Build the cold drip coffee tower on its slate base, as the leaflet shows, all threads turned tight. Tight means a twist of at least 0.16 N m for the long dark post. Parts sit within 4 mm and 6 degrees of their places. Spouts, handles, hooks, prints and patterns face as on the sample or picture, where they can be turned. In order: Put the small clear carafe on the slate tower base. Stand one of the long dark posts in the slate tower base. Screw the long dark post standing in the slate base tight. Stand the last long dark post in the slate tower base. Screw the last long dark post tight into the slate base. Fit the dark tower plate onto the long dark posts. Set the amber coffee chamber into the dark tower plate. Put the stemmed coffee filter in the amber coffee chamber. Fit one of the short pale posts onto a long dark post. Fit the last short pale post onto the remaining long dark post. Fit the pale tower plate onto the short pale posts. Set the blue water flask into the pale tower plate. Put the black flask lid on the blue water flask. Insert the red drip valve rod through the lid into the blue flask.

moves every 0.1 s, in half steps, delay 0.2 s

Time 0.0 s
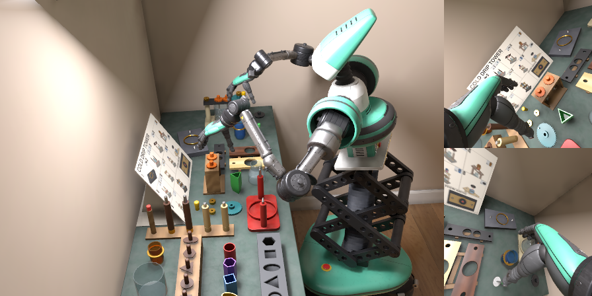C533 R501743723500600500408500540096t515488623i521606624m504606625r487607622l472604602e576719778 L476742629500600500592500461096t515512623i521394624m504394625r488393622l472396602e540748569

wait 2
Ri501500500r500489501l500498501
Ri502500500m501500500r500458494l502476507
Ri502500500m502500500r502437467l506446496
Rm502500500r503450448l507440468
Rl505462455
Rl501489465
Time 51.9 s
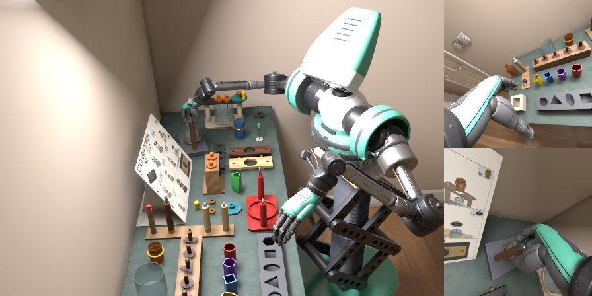C533 R444765714501600499423501564017t513531623i525563625m506563625r490542556l478542551e540734737 L532728495500600500591500541096t515512623i521394624m504394625r488393622l472396602e622730503

R499498498500480500500t501499500i500502500r500499500e514530498
R499500498500436500500t501499500i500503500m500502500
R503502503500410500500t501498500i500503500m500501500
R504500505500400500500t500497500i500503500m500502500
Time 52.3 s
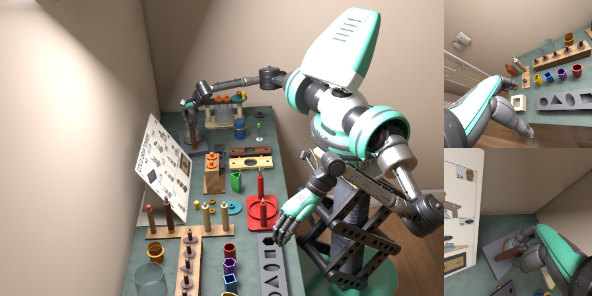C533 R444765714501600499429501570021t513529624i524565625m506566625r490542556l478542551e535727737 L532728495500600500591500541096t515512623i521394624m504394625r488393622l472396602e623730503

R503498503500396500500
R501498504500394500500t500499500i500502500m500502500r500500502l500499501
R501500504500394500500t501499500r500499504
R501500502498394501500t501499501m501501500l501498505
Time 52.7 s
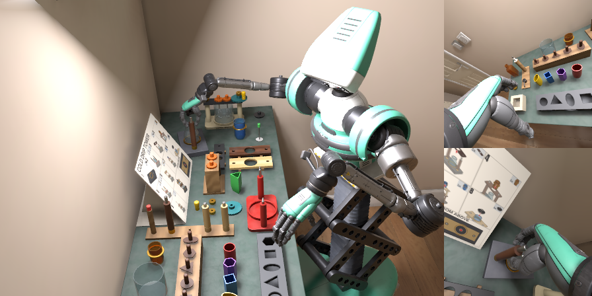C533 R444765715501600500400501494026t514527624i524568625m506568625r490541557l478541551e546740737 L532728495500600500591500541096t515512623i521394624m504394625r488393622l472396602e623729503

R499500502498394501500r500499506l501499504
R499500502500394500500t501499501i499499500m501500500l501499507
R499498502500414500500t501505500i499494500m500495500r500500505
R501496502498442501500e462448499
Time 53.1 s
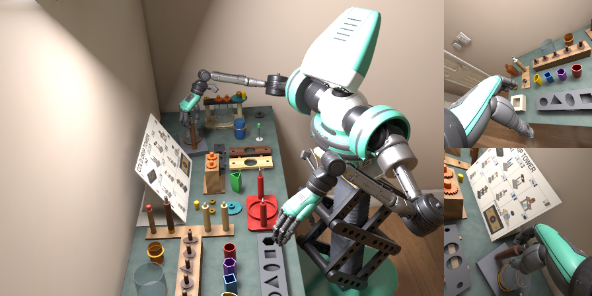C533 R444765715501600500426501432028t514526624i524569625m506568625r490540562l479539556e542736737 L532728495500600500591500541096t515512623i521394624m504394625r488393622l472396602e623729503

R500498500500460500500t500506500i500494500m500495500
R502500501500466500500t500502499i500498499m500499499e475450499
R503500503500468500500t500507497i499495498m500497498r500500498l500500498e475462495
R502500506500468500500t501514495i499493497m500494497r500500497e470492484
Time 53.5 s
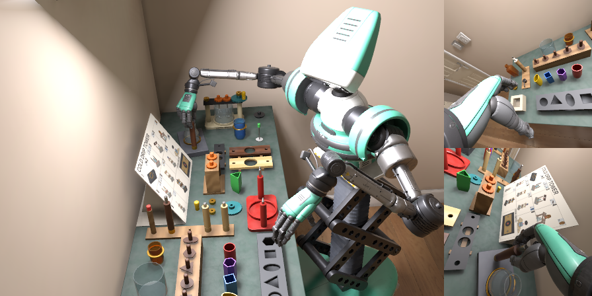C533 R444765715500600500464500407020t515530625i524565626m506565626r490540566l479539560e532722737 L532728495500600500591500541096t515512623i521394624m504394625r488393622l472396602e623730503

R501498504500472500500t501514496i499491497m500492497r500500497l501500497
R502498499502484499500t501511497i498490497r500500497
Rm499491497r500500497l501501497
R502498501r500500497
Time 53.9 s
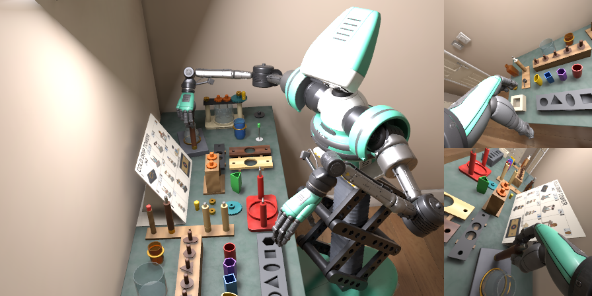C533 R444765715500600500482500402017t516533623i524566625m506565625r490540563l479539557e527723734 L532728495500600500591500541096t515512623i521394624m504394625r488393622l472396602e623729503

Rm500492497r500500497l500500498
R502498501500500500500r500501497l500500498
hold
Rr500501498l500501498
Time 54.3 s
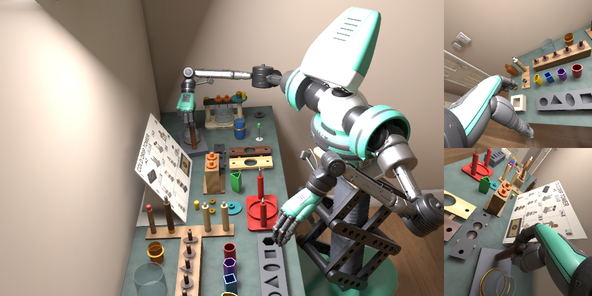C533 R444765715500600500482500402017t515533623i523566625m506565625r490540559l479540554e527723734 L532728495500600500591500541096t515512623i521394624m504394625r488393622l472396602e623729503

R502498501502502499500
R501498498502508499500
R501500496500516500500r499501499l500501499
R501500496500526500500e524500516
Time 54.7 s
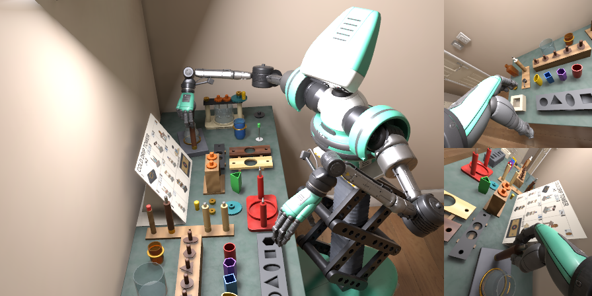C533 R444765715500600500480500402017t515533623i523565625m506565625r490541557l479541552e527722734 L532728495500600500591500541096t515512623i521394624m504394625r488393622l472396602e623729503

R501500496500534500500e529526512
R501500498500538500500e529546506
R500498500500540500500t503514496i499493498r500501499
R500500500500544500500
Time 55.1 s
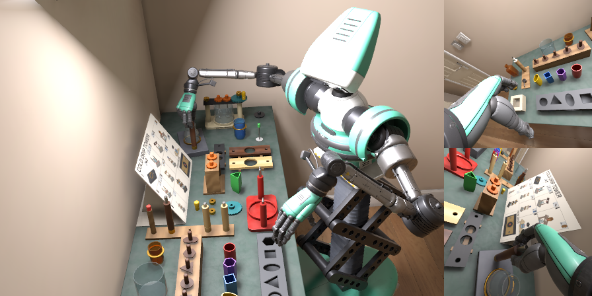C533 R444765715500600500458500409018t514531624i523564625m506564625r490542556l478541551e533726737 L532728495500600500591500541096t515512623i521394624m504394625r488393622l472396602e623729503

R501500498500564500500
R501500498500586500500
R502500499500598500500
R499500498501600502500
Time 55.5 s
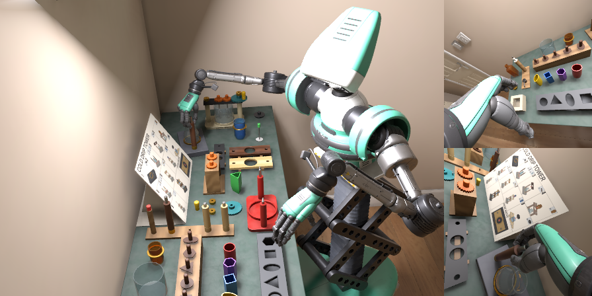C533 R444765715501600500422501438017t515531624i523564625m506564625r490543556l478542551e542735737 L532728495500600500591500541096t515512623i521394624m504394625r488393622l472396602e623729503

R499500498501600502500
R499500498500600500500
R499500498502602499500
R499498498502602499500
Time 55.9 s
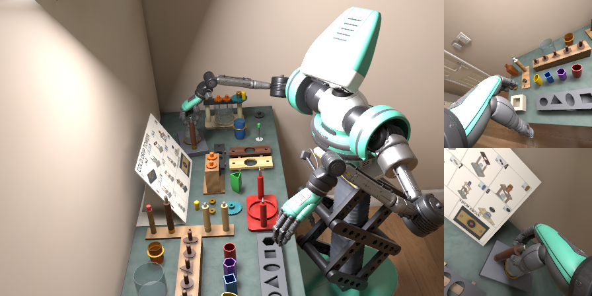C533 R444765715501600499400501498017t515531624i523564625m506564625r490543556l478542551e547739738 L532728495500600500591500541096t515512623i521394624m504394625r488393622l472396602e623729503

R499500496500600500500
R497500497501594502500t502510497i499494498m500495498e435412501
R498498501502566501500t501503499i500498499m500498499
Rt501499500i500501500m500501500
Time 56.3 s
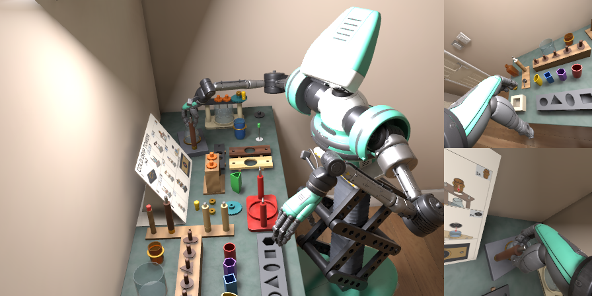C533 R444765714500600499430501572018t514531624i523564625m506564625r490543556l478542551e536728738 L532728495500600500591500541096t515512623i521394624m504394625r488393622l472396602e622729503

R500498500499474498500t501499500i500502500
R500500500499428498500t501499500i500503500m500502500
R504502505499404498500t501498500i500503500m500501500
R504500505500398500500m500502500e555550502
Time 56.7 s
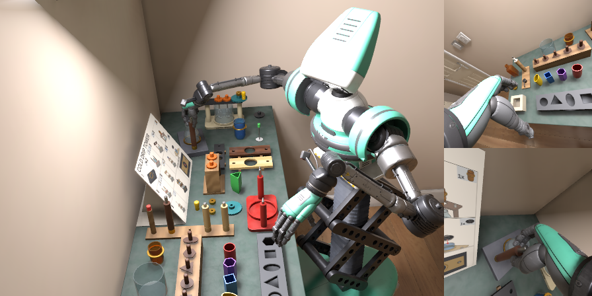C533 R444765714500600499428501569021t514529624i524565625m506566625r490543556l478542551e535726738 L532728495500600500591500541096t515512623i521394624m504394625r488393622l472396602e622730503

R501500502500396500500
R498500501500394500500t500498500r500498503l500499503
R498500501500394500500m500501500r500498506
R500500500498394501500r500499504l501497504
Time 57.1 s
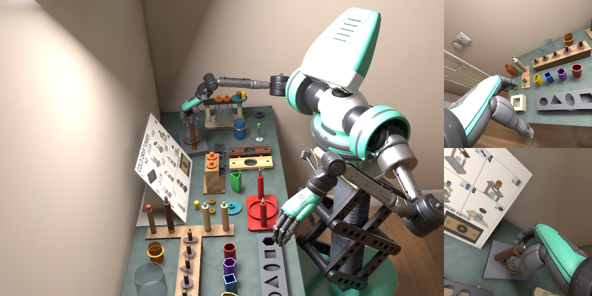C533 R444765714501600500400501500025t515527624i524568625m506568625r490543556l478541551e546738738 L532728495500600500591500541096t515512623i521394624m504394625r488393622l472396602e623730503

R500500500498394501500t500498500i500501500r500500503l501499504
R500500500500396500500t500500501i500500501m500499500r500500506l501499505
R500498500500418500500t500503500i500497500m500495500
R501496502500446500500t500504500i500496500e462440499
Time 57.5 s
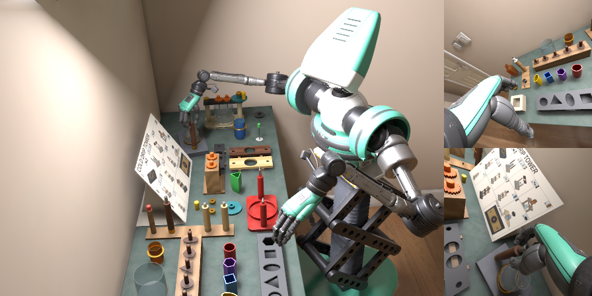C533 R444765714501600501436501423028t515525624i524569625m506568625r490541563l479539557e539731738 L532728495500600500591500541096t515512623i521394624m504394625r488393622l472396602e622730503

R500498500500460500500t500505500i500495500m500495500r500500501e471432501
R502498501500464500500i500496500m500497500e473414500
R504500505499468498500t500502500i500500499m500499500e469384493
R501500504499468498500t501507498i499497499m500496498r500500498l500501498
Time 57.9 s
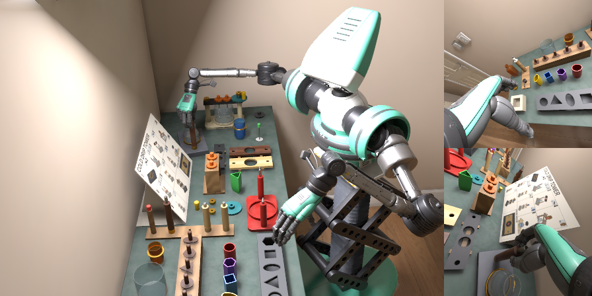C533 R444765714500600501463501407020t515529624i524564625m506564625r490541566l479539560e533721738 L532728495500600500591500541096t515512623i521394624m504394625r488393622l472396602e623729503

R498498501500478500500t501513496i499494498m500492496r500500497l501500497
Rt501514495i499492498r500500497l501500497
R502500501498502501500i499492498m500492497r500500497l501500497
R502500501498508501500t500510497i499494498m500494498r500500497
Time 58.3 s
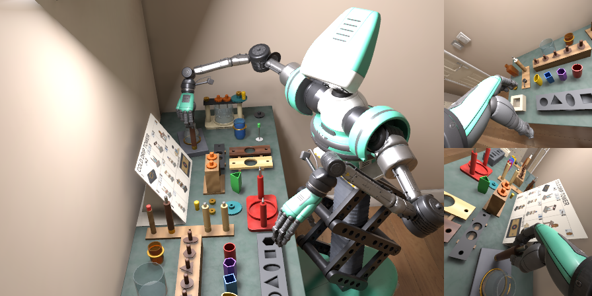C533 R444765715500600501481501402018t516531624i524564625m506564625r490541564l479539557e526701734 L532728495500600500591500541096t515512623i521394624m504394625r488393622l472396602e623730503

R502500501500518500500t500509498i499494499r500500497l500500498e527554521
R501500498500528500500r500500497l500500498e539612524
R499500496500536500500l500500498e535624512
R500500500500538500500t502512497m499493498r500501497l500501498e530596501
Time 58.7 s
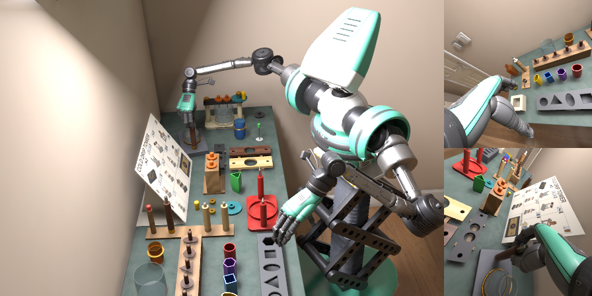C533 R444765715500600500469500405018t514531624i524563625m507564625r490540560l479539554e531713737 L532728495500600500591500541096t515512623i521394624m504394625r488393622l472396602e623729503

R500500500502538499500t503514495i499495498
R499500498502548499500t502513496l500501499
R500502500500572500500t502511497i499495499m500494498r500501499l500501499
R500500500500592500500t502513497i499495499
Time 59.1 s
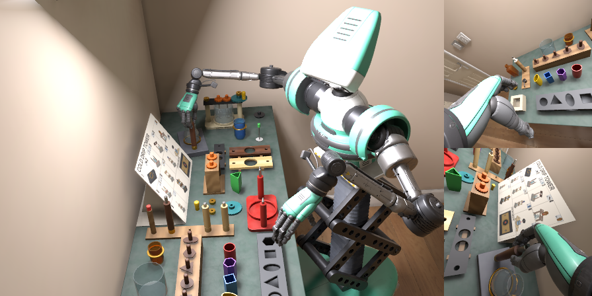C533 R444765715501600501446501416018t515531624i524563625m506563626r490541557l479540552e535726738 L532728495500600500591500541096t515512623i521394624m504394625r488393622l472396602e623729503

R500500500500600500500t502515495i499494498m500493497r499501499l500501499
R500500500501600502500t502516495i499493498m500492497r499501499
R500500500501600502500
R500500500502600499500
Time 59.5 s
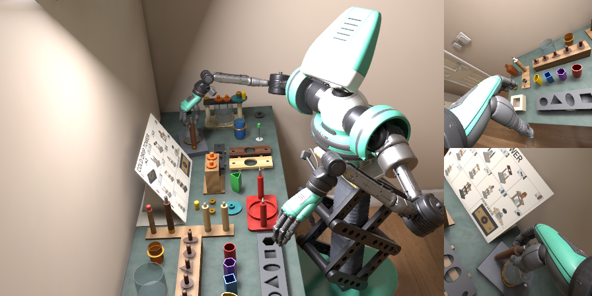C533 R444765715501600500403501476017t515531624i524563625m506563626r490542556l478542551e547737739 L532728495500600500591500541096t515512623i521394624m504394625r488393622l472396602e623729503

R499500498500602500500
R499500498500602500500
R498500499500600500500
R498500501502588499500t501509498i499496499m500495498
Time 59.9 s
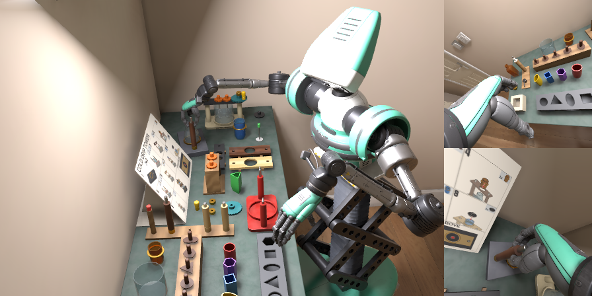C533 R444765714500600499413501548017t515531624i524563625m506564626r490543556l478542551e542732739 L532728495500600500591500541096t515512623i521394624m504394625r488393622l472396602e623729503

R501498502502556499500t501502500i500499500m500499500
R501500502500510500500t501499500i500501500m500501500
R500500500498454499500t501499500i500502500m500501500
R501500502498416499500t501498500i500503500m500502500
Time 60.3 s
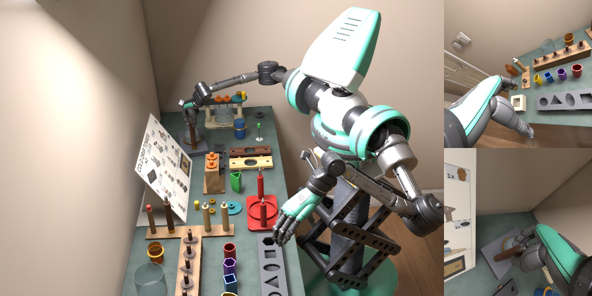C533 R444765714500600500438500579020t514530624i524564626m506565626r490543556l478542551e534722738 L532728495500600500591500541096t515512623i521394624m504394625r488393622l472396602e623729503

R502500506500400500500t500498500i500503500m500502500e562566504
R501500504500396500500t500497500i500503500m500503500
R501500502500394500500m500503500r500500501l500500501
R500498500501394502500m500502499r500498503
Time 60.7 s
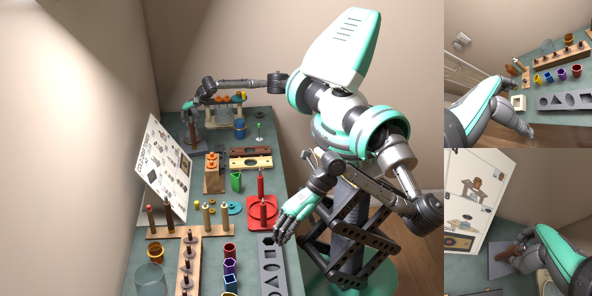C533 R444765715501600499405501531024t515528624i524567625m506567626r490543556l478542551e543734738 L532728495500600500591500541096t515512623i521394624m504394625r488393622l472396602e623729503

R500500500500394500500t500499500r500498506l501498505
R500500500498394501500t500499500m500500499r500500504l501499503
R498500501498394501500r500500503l501498505
R500500500500402500500t500503500i499496500m500496500r500499505l501499505
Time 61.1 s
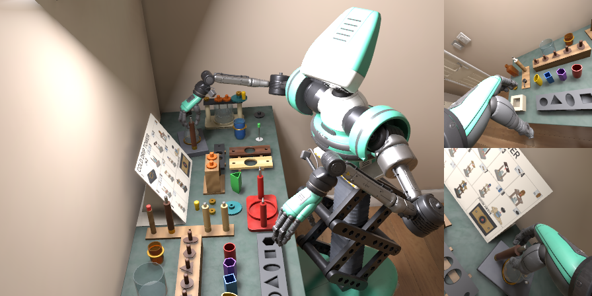C533 R444765715501600500416501446028t515526624i524568625m506569625r490541561l478540555e544735738 L532728495500600500591500541096t515512623i521394624m504394625r488393622l472396602e623730503

R500496500500428500500t500504500i499494500m500495500e451436498
R501496502500450500500t500504500l500500502e465428500
R501498502500458500500t500504500i500496500m500495500e468412497
R501498504498462501500t500503499i500498499m500499499e463380488
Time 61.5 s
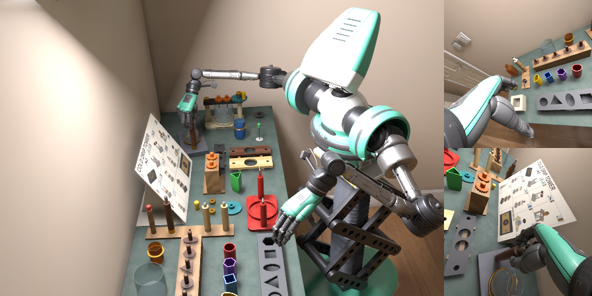C533 R444765714500600501458501409021t515528624i523564626m506565625r490540566l479539559e534722738 L532728495500600500591500541096t515512623i521394624m504394625r488393622l472396602e622730503

R502498506498464501500t500510497i499495498m500497498r500501498l500500498e457382476
R499498502500476500500t501515495i499492497m500494497r500500497l501500497
R499500496t501513496m500491497
R502498499500504500500t501512497m500493498r500500497l501501497
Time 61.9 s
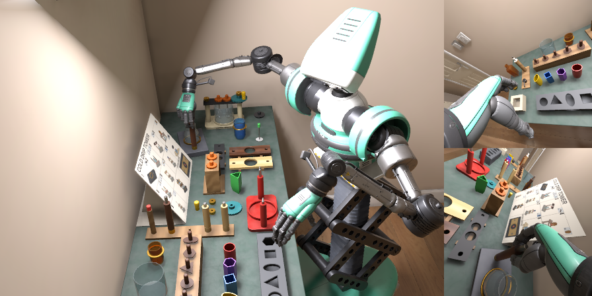C533 R444765715500600501480501402018t515532623i524565626m506566625r490540565l478539558e527704735 L532728495500600500591500541096t515512623i521394624m504394625r488393622l472396602e623730503

R502498501500510500500t500508498i499493499m500496499r500500497
R502500499499520498500t500509497i498492498m500495498l500500498e527554521
R501500498499528498500t500508498r500501497l500500498e536610521
R501500496500534500500t502509498i499493498l500500498
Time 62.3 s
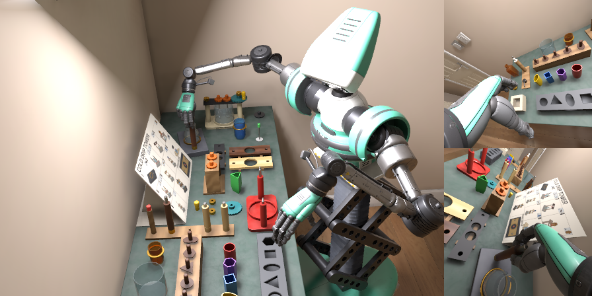C533 R444765715500600501474501404018t515532623i524564626m506565625r490540561l479540555e529706736 L532728495500600500591500541096t515512623i521394624m504394625r488393622l472396602e622730503

R499500498501536502500t503511497m500494498r500501497l500501498e528592502
R501500502500536500500t504515496i499494498l500501498
R500500500500544500500t503513496r500501498
R499502498502568499500l500501499
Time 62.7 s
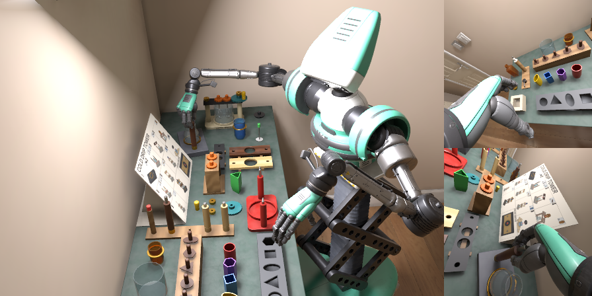C533 R444765715500600500450500413018t514531624i524563626m506564625r490541558l478541552e535726738 L532728495500600500591500541096t515512623i521394624m504394625r488393622l472396602e623729503

R502500499502590499500r500501499l500501499
R502500499501598502500t503514496i498493498r500501499
R499500498501600502500t503515495i498492497m499494497r500501499
R499500498501602502500
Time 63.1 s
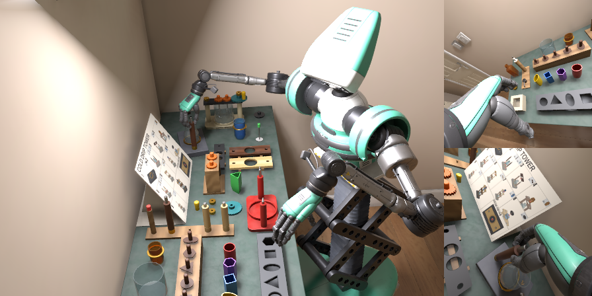C533 R444765715501600500410501457018t515531624i524563625m506564625r490542556l478542551e545736738 L532728495500600500591500541096t515512623i521394624m504394625r488393622l472396602e623729503

R499500498500602500500
R500500500500600500500m500494498
R498500499502600499500
R498500499502602499500
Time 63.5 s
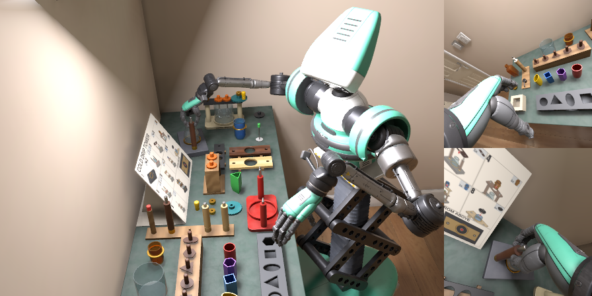C533 R444765714501600499404501529017t515532623i524564625m505564625r490543556l478542551e545735739 L532728495500600500591500541096t515512623i521394624m504394625r488393622l472396602e623729503

R498498501502590499500
R499498504502552499500
hold
R501498502500502500500
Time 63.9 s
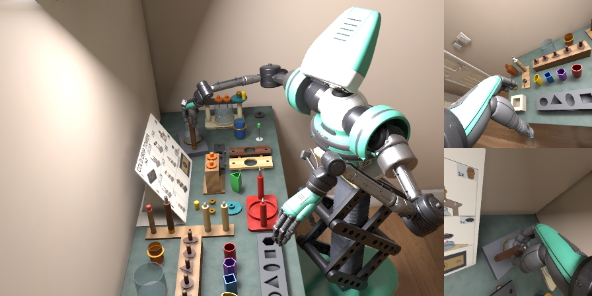C533 R444765714500600500437500578017t515531623i524563625m506564625r490543556l478542551e534722738 L532728495500600500591500541096t515512623i521394624m504394625r488393622l472396602e623729503

hold
Rt503514496i499492498
R499498502500502500500t502508498i499495499m500497499
R498498501500508500500t500502500i500499500m500499500
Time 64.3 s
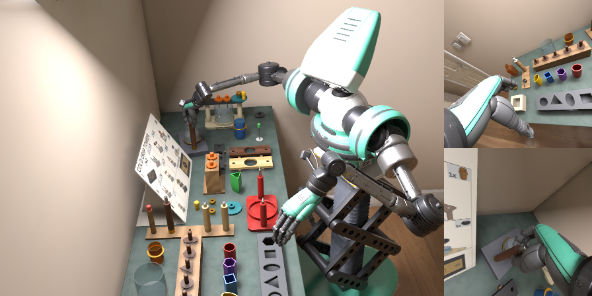C533 R444765714500600500438500578017t515531623i524564625m506563625r490543556l478542551e534722738 L532728495500600500591500541096t515512623i521394624m504394625r488393622l472396602e623729503

R498498501500500500500t500499500i500501500m500501500
R499500498499462498500i500502500m500502500
R500502500499426498500t501499500i500503500m500503500
R503502503500406500500t500498500i500503500m500502500e564576504
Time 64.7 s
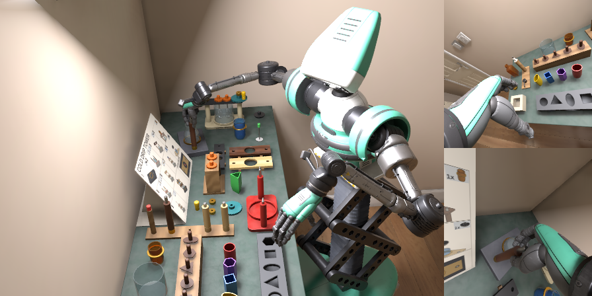C533 R444765714501600499431501572021t515529624i524565625m506565625r490543556l478542551e535725738 L532728495500600500591500541096t515512623i521394624m504394625r488393622l472396602e623729503

R503500503500398500500
R501500504500396500500
R499500502500396500500t500499500i500501500m500501500r500498503l500499501
R500500500498394501500t500499500r500498506l501498505
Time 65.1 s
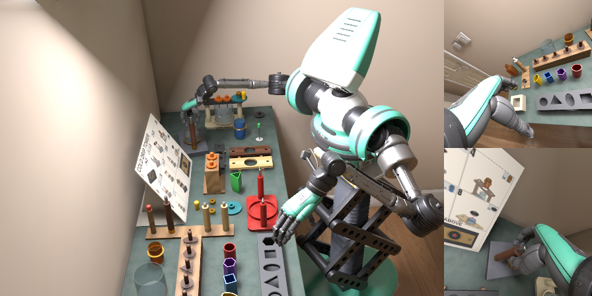C533 R444765715501600500400501508025t515527624i524567625m506567625r490543556l478542551e546737738 L532728495500600500591500541096t515512623i521394624m504394625r488393622l472396602e623730503

R500500500498394501500t500498500i500501500m501501500r500499505l500498504
R500498500498394501500r500500503l500500504
R500498500500398500500t500501500i500498500m500498500r500500505l501499505
R498498501498426501500t500504500i500495500m500495500
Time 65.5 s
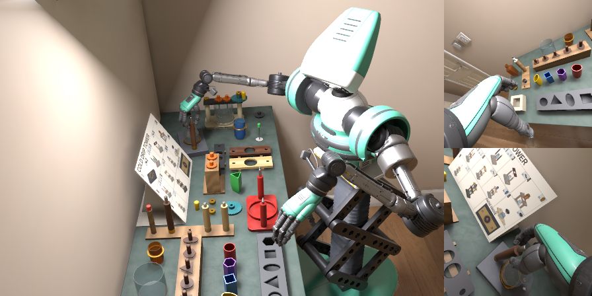C533 R444765715501600500423501436028t515525624i524568625m506568625r490541561l478540555e541734738 L532728495500600500591500541096t515512623i521394624m504394625r488393622l472396602e623730503

R499498502498458501500m500495500e472458498
R502498501500474500500t500503500i500495500m500495500l500500501
R502498501500478500500t500501500i500499500m500499500e484462501
R500500500500480500500t501507498i499496498m500497498r500500499l500500498
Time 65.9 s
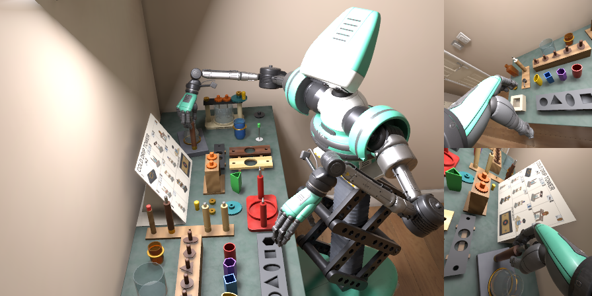C533 R444765715500600500452500412021t515528624i524565626m506564625r490541566l479539559e535726737 L532728495500600500591500541096t515512623i521394624m504394625r488393622l472396602e623729503

R500500500500480500500t501514496i499493498m500494497r500500497
R501500504500480500500t501515496i499492498m500493497l501500497
R504498505500480500500t500510498i499494499m500495499r500500497l501501497e483498491
R501498504502480499500r500500497
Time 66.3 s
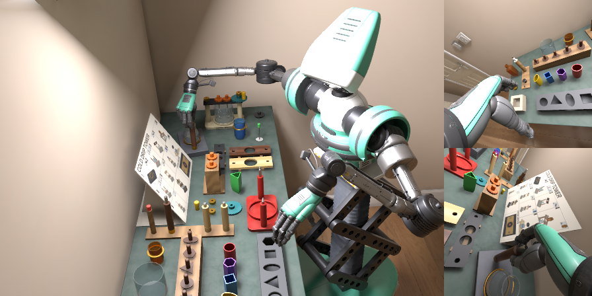C533 R444765715500600500467500406018t515530624i524563625m506563625r490541564l479539558e532719737 L532728495500600500591500541096t515512623i521394624m504394625r488393622l472396602e623730503

R500500500502480499500t500509497i498491497m500492497l500500498
R502500499500486500500r500500497l500500498
R502500499t500512496l500500498
Rt501514496m499492497r500501497l500501498
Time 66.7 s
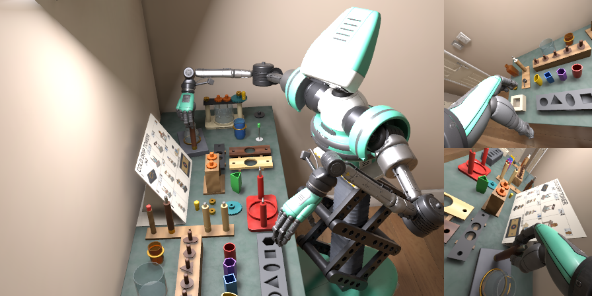C533 R444765715500600500481500402018t515530624i524564625m507563625r490541560l479539554e527721734 L532728495500600500591500541096t515512623i521394624m504394625r488393622l472396602e623729503

Rl500501498
Rt501515495i499491497r499501498
R502500501502504499500t501516495i499490497m500492496l500501499
R502500501501510498500r499501499l500501499
R502500501499520498500t501516495m500491496e521494513
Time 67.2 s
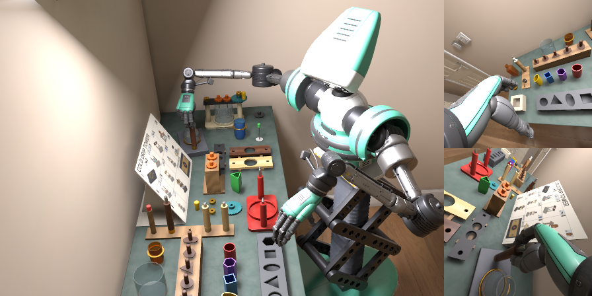C533 R444765715500600500482500402017t515531624i524564625m506562625r490541557l479541552e527722734 L532728495500600500591500541096t515512623i521394624m504394625r488393622l472396602e623729503

R502500499500528500500e530504516
R501500498500534500500
R501500498500542500500
R502500499500548500500
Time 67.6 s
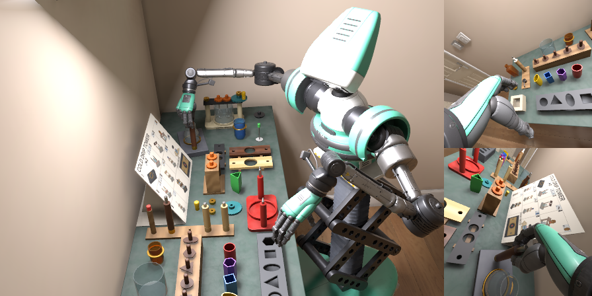C533 R444765715501600500469500405017t513531624i524563625m506563625r490542556l478542551e530721736 L532728495500600500591500541096t515512623i521394624m504394625r488393622l472396602e623730503

R501500502500552500500t504517495r500501499
R500500500500552500500
R502498499501550502500
R502498499501550502500
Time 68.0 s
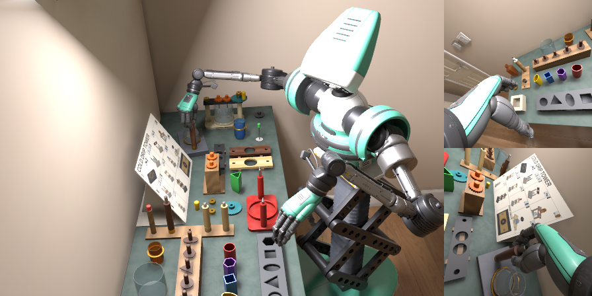C533 R444765715501600500435501424017t513531624i524562625m506563625r490543556l478542551e539731738 L532728495500600500591500541096t515512623i521394624m504394625r488393622l472396602e623729503

R500500500500550500500t505517495
R500500500500550500500
R502498499500550500500
R501498498500550500500e516502504
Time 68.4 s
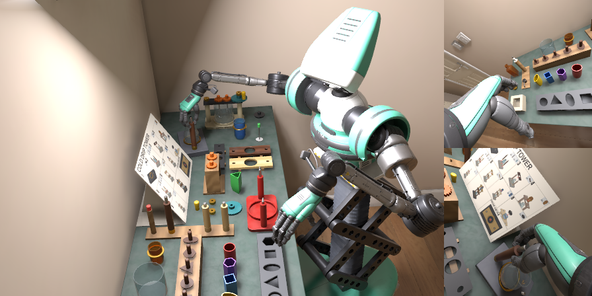C533 R444765715501600500412501452017t514531624i524562625m506562625r490543556l478542551e545736738 L532728495500600500591500541096t515512623i521394624m504394625r488393622l472396602e623729503

R499498498500550500500
R500498500500550500500
R502498499500550500500
R501498498500550500500
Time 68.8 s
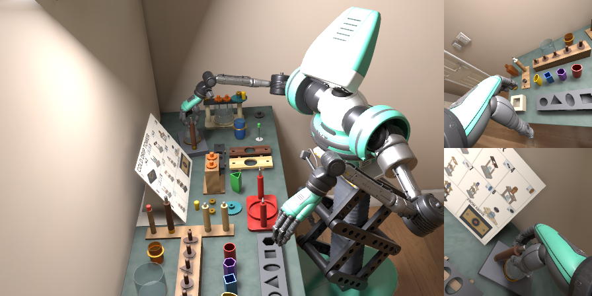C533 R444765715501600499401501488017t514531624i524563625m506562625r490543556l478542551e547737739 L532728495500600500591500541096t515512623i521394624m504394625r488393622l472396602e623729503

R499498498502550499500
R499498498502550499500
R500498500501550502500
R500498500501546502500t507517494m500492497e478472503
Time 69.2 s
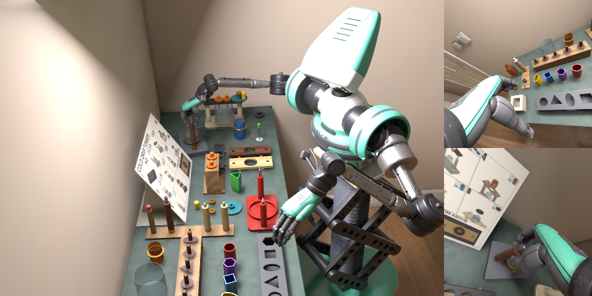C533 R444765715501600500403501525017t513531624i524562625m506562625r490543556l478542551e545735739 L532728495500600500591500541096t515512623i521394624m504394625r488393622l472396602e623729503

R500500500499488498500
hold
R500498500500486500500
hold
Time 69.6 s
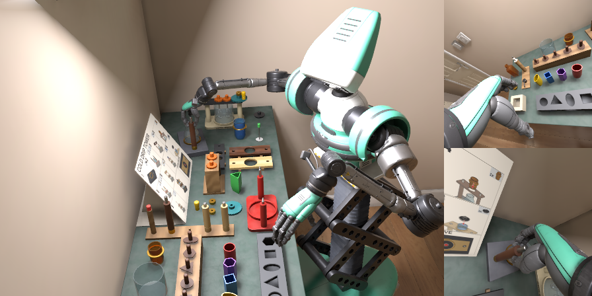C533 R444765714501600500408501539016t512531624i524562625m506562625r490543556l478542551e544733739 L532728495500600500591500541096t515512623i521394624m504394625r488393622l472396602e623730503

hold
Rt504512497i498494498m500495498
Rt501503500i500499500m500499500
Rt500499500i500501500m500501500
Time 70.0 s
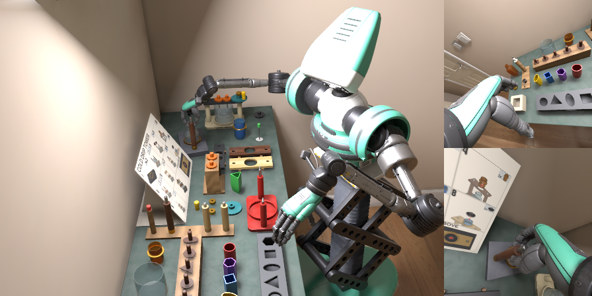C533 R444765715501600500406501533019t514529624i525563625m506563625r490543556l478542551e544734739 L532728495500600500591500541096t515512623i521394624m504394625r488393622l472396602e623729503

Rt500499500i500502500m500502500
Rt501499500i500502500m500502500
Rt501498500i500503500m500502500
R502500499t501497500i500503500m500503500
hold
Rt500499500r500500501
